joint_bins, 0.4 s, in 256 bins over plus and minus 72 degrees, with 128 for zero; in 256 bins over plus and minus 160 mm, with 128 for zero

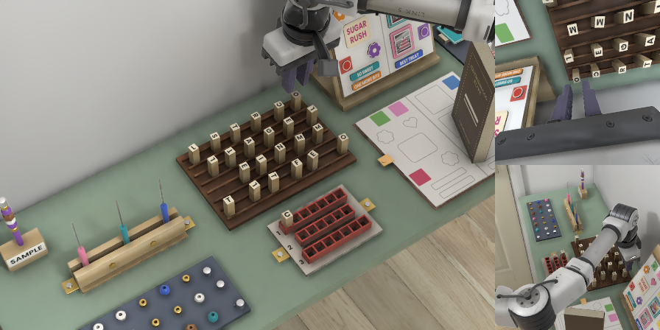R joints 44 98 -90 76 -87 86 -140, 875 -72 822, 13 -2 -99, 15 99 0, 18. Torso joints 499. Camera 247 573 1769, 46 -40 -79, -67 -74 -2

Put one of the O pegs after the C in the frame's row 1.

128 127 128 128 128 127 128 41 128
